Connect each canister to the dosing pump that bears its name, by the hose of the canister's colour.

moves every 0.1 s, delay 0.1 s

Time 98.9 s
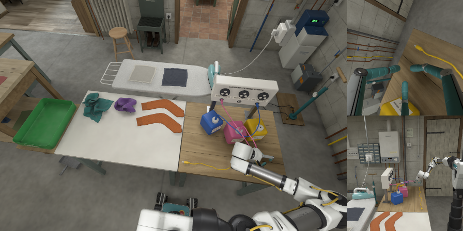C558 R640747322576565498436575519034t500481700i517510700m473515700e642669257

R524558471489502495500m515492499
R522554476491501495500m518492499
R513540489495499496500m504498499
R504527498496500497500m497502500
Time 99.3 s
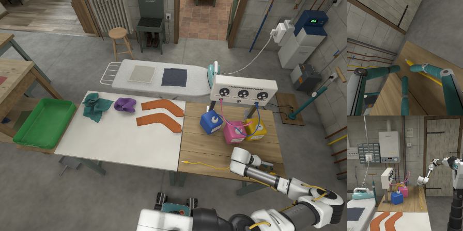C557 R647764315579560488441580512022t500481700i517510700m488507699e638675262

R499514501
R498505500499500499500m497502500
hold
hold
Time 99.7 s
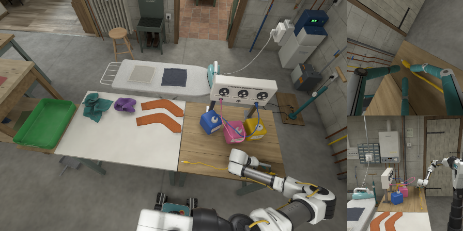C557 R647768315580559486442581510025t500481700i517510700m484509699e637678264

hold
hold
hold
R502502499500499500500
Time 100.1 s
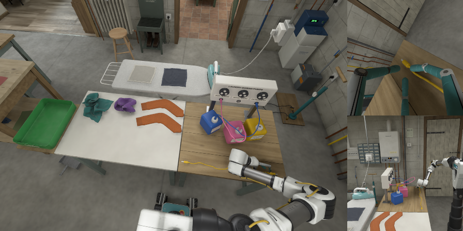C557 R647768315580559486442581510026t500481700i517510700m484510699e637678264

R507506498
R515512496
R520517495500499500500
R521519495
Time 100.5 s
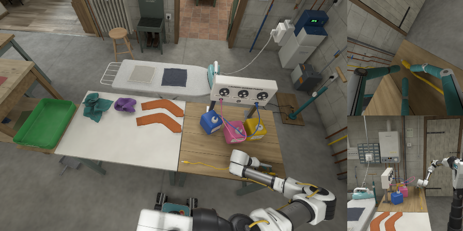C558 R652772314580559487442581509026t500481700i517510700m484510699e637678263

R518520496500498500500
R514519498
R510519498
R507516498
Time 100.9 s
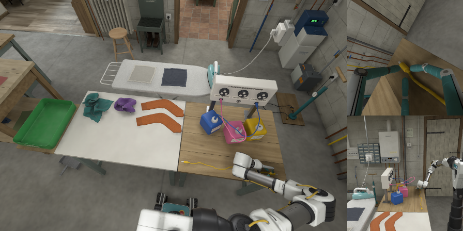C557 R656778314580559488442581509026t500481700i517510700m484510699e637680262

R505512498
hold
Ri500504501
Rt500505500i496502501m503502502
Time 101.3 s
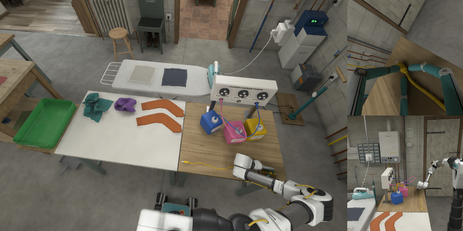C557 R658780314580558488442581509022t500481700i516505698m485505698e637681262

Ri496502501
Rt500505500i495502501m504502501
Rt500505500i495502501m505502501
Rt500501500i495502501m505501501
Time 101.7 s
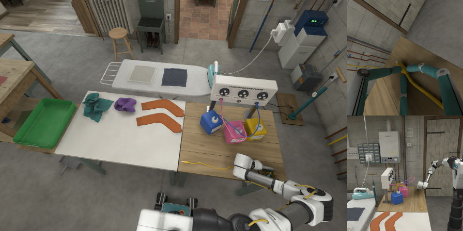C557 R658781314580558488442581509013t500486700i511503699m488503699e637681262

Ri495501501m505501501
Rt500500499i499503500m506500500
Rm502502500
Rt500506498i493500498m506500498
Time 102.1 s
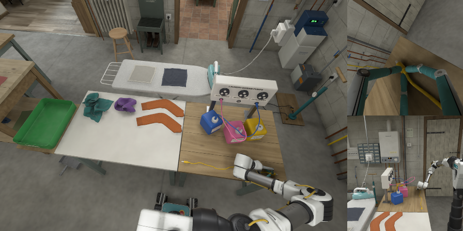C557 R658781314580558488442581509010t500485700i510502699m492501700e637681262

Rt500508498i491499498m508499497
R499500499
R498496499
R496490499
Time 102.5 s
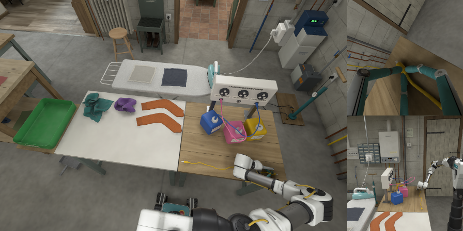C557 R658781314580558488442581509008t500486699i509502699m492502699e637681262

R495482499i491498497m508498497e504490497
R493475500
R493470500
R493472500
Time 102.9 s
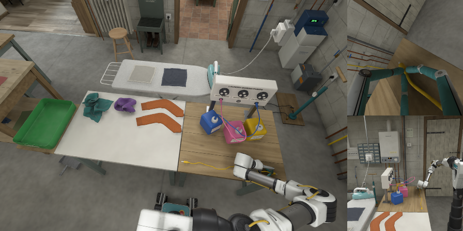C558 R656774314580559488442581508005t500492698i509503699m492503700e638677261

R495477500
R496485500
R498491499
hold
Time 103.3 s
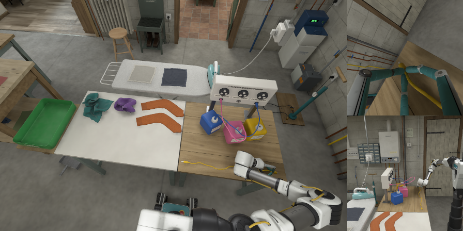C557 R655769314580559488442581509005t500492698i509503699m492503700e639675260

hold
hold
hold
R498493501501501501500
R498486502503501502500
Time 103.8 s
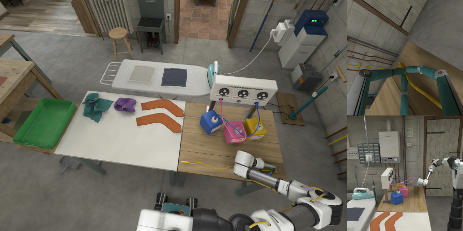C558 R655768314580559488442581509005t500492698i509503699m492503700e639675259

R499472505505502506500
R499460508507503510500
R500445511509505515500
R500435514511507520500
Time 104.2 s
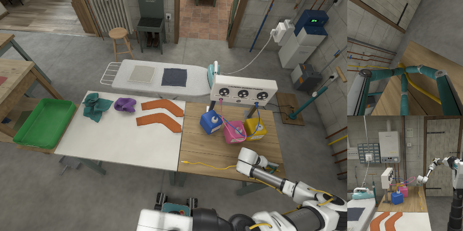C558 R654759316574567490435574516005t500492698i509503699m492503700e641669253

R500428515513507523500
R500425515515507525500
R500425517517506526500
R500428521518505526500
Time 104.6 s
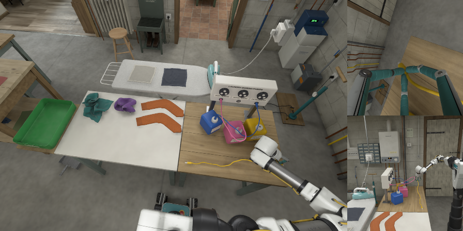C557 R654738322554584496420552531005t500492698i509503699m492503700e644658240

R499434528517504526500
R498442536516503526500
R497453547514503526500
R497464556512503527500
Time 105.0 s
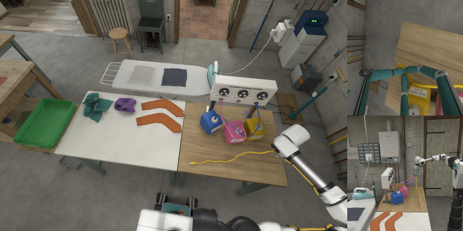C557 R652721334528595510412522541005t500492698i509503699m492503700e644654235

R496475563511504528500
R496483567510505530500
R496490568510506531500
R496496567510508531500e493497550
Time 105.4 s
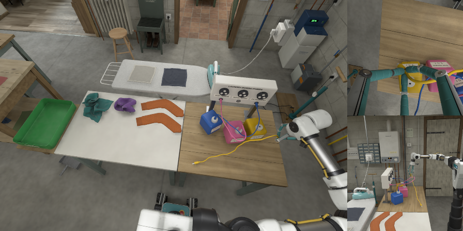C557 R649715354498598520412489546005t500492698i509503700m492503699e643653248

R496506564509509528500e490499552
R496515559507510524500e488501553
R496523549503510518500e485509550
R496528539500509513500e484511545
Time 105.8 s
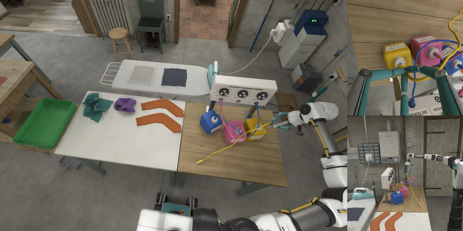C558 R647718374473592529424461553005t500492698i509503700m492503699e640654264

R496525526499506508500
R497522515498504504500
R498513507
hold
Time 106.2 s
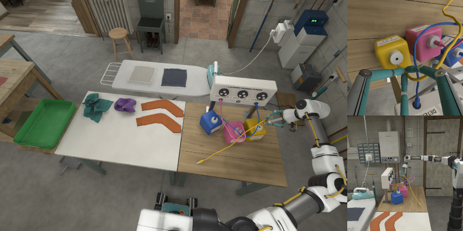C558 R646727381468590529430457557005t500492698i509502700m492503699e636657273

R498502499500501500500
hold
hold
hold
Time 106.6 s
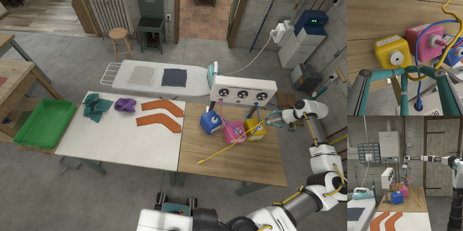C558 R646728381468590529431457558005t500492698i509502699m492502699e636658273

R500501500495500502500
R500505500491500505500
R501507502488500507500
R500507502487500508500
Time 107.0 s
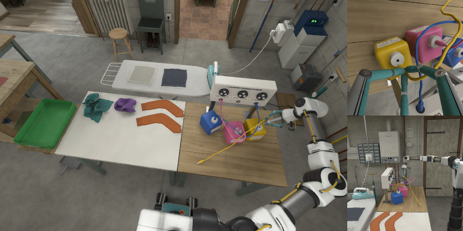C558 R646730382464591522433458561005t500492698i509502699m492502699e633658281

R499504501490500506500
hold
hold
hold
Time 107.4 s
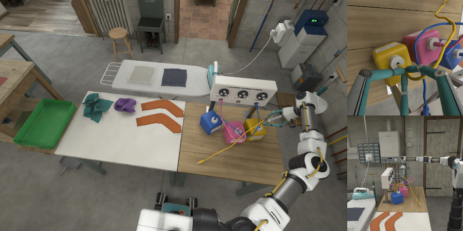C558 R647731381459590515435460564005t500492698i509502699m492502699e626658292

hold
hold
R496500498
R495501497
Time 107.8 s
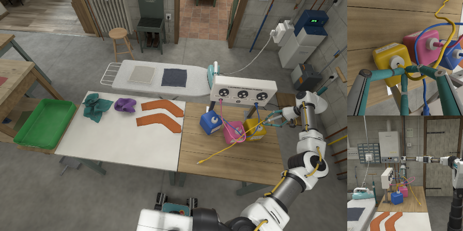C558 R646731382459590514435460565005t500492698i509502699m492502699e626658292

R495503498
R496503498
R496503499
R496503499
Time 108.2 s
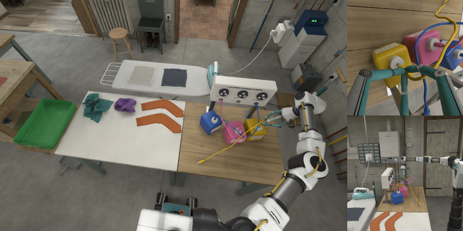C558 R646733382459590514435460565005t500492698i509502699m492502699e626659292

R497503498
R497504498
R498504497
R498504497
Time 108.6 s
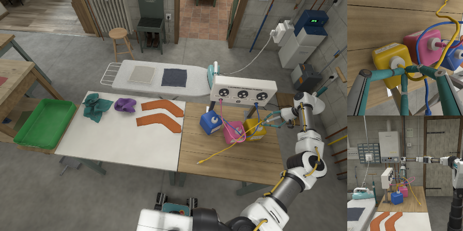C558 R646734382459590514435460565005t500492698i509502699m492503699e625660293

R499503496
hold
R498502497
hold
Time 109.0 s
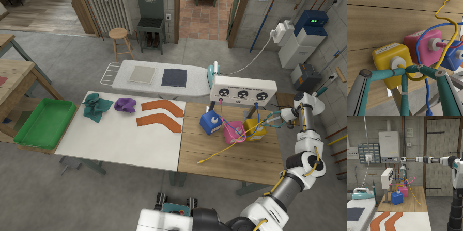C558 R646735382459590515435460564004t500493697i509503699m492503699e625660293

hold
R496501498497500493500
R494500498495500485500
R491500499493500479500
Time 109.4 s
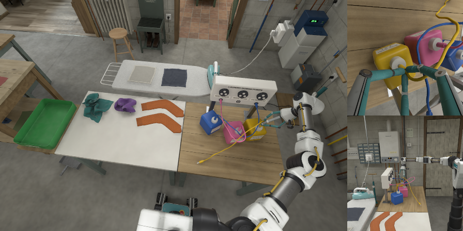C558 R646735382464593513433465565004t500493697i509503699m492504699e626659292

R491501500493500478500
R493505500494500483500
R496508499e498499503
R499512498e497500505
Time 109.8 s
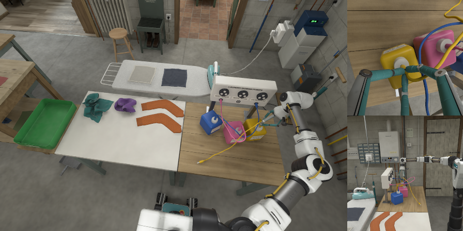C558 R646736382483598507427483567004t500492698i510501699m492504699e629658289

R500513497e497503504
R500514497
R500517497
R500519496
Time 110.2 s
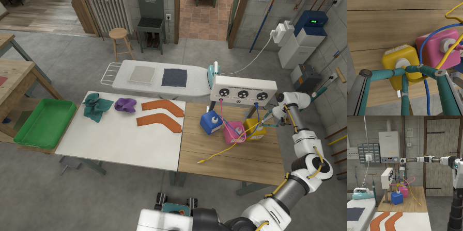C557 R647737383484598507427483567005t500493697i509502699m492505698e629658290

R500521495
hold
hold
hold
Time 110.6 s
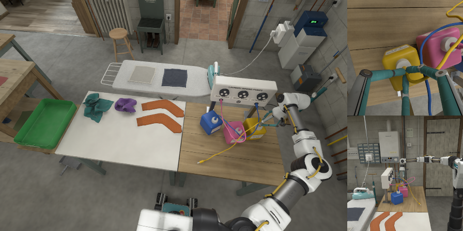C557 R647738384484598508427482567005t500494697i509504699m491507698e629658290

hold
hold
hold
hold
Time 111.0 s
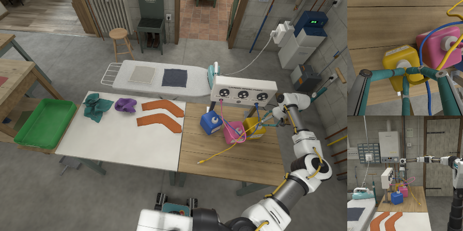C557 R647738384484598509428482567008t500493698i507505698m489509698e629659290

R499518490
R499518488
R499518488
R499519489
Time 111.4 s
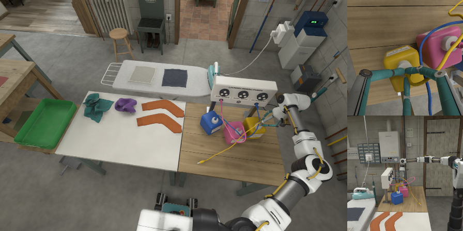C557 R648738384484598510428482567008t500492698i505502698m489513698e630659289

hold
hold
R498518491
hold
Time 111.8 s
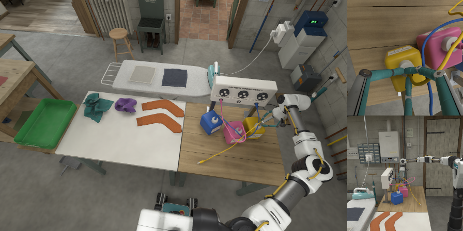C557 R648738383484598510428481567008t500492698i505501698m492515697e630659289

hold
Rt500500501i498501500m506485501
Rt500500501m506485501
R498513493t500501500
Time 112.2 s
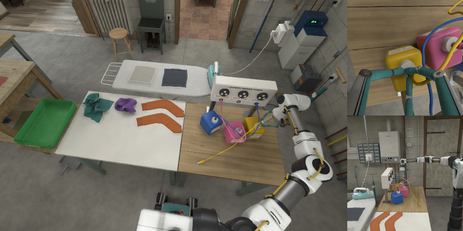C557 R648739383483598510428481567008t500491699i504501698m493516696e630659289

R496504498t500502499i496499499m508484500
R495498501
R495496501
R496496499
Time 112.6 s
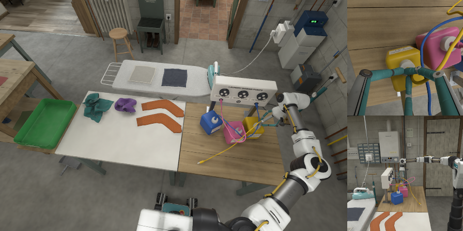C558 R646737384484598507428483567006t500491698i504500698m493513699e628658291

R498495497
R498496496
Rm510489496
Rt500502499i496499499
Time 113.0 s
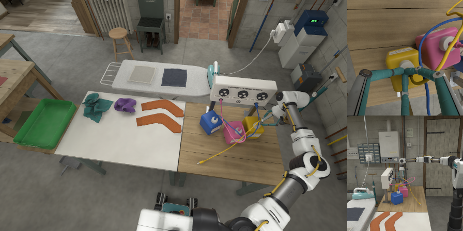C558 R645737383484599506427484567000t500491698i504501698m495503699e627658291

Rt500503499
Rt500500501i499501501m501500501
Rt500502501i498500501m502499501
Rm503498501
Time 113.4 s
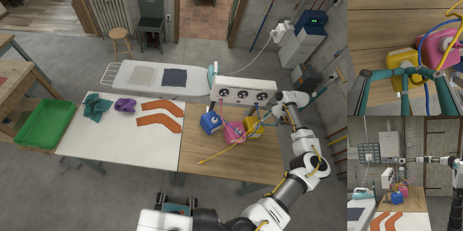C558 R645737383484599506427484567001t500491699i505502700m494503700e627658291

Rt500504500
Rt500501500i501502499m500500499
Rt500496500i505504500m495503499
Rt500490500i510507500m490506499
Rt500488500i511507500m489507500
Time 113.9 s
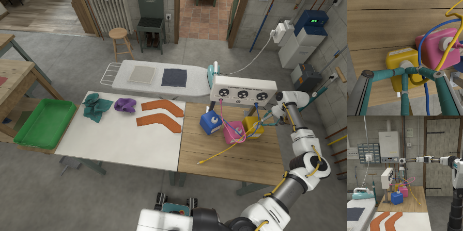C558 R645737383484599506427484567006t500490700i508504700m492504700e627658291

Rm492505500
hold
hold
hold
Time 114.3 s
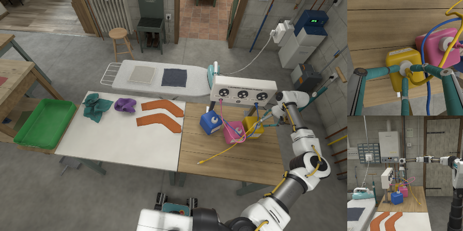C558 R645737383484599506427484567028t500480700i517510700m482510700e627658291

hold
hold
R498498497
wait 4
R498498500
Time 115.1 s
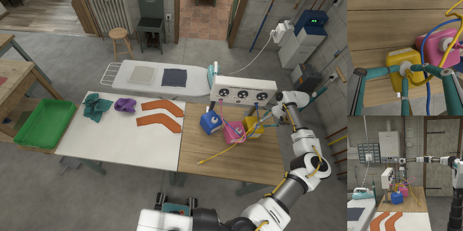C558 R645736383484599506427484567028t500480700i517510700m482510700e627658290

R497497502
R495496504
R493495506
R493495506
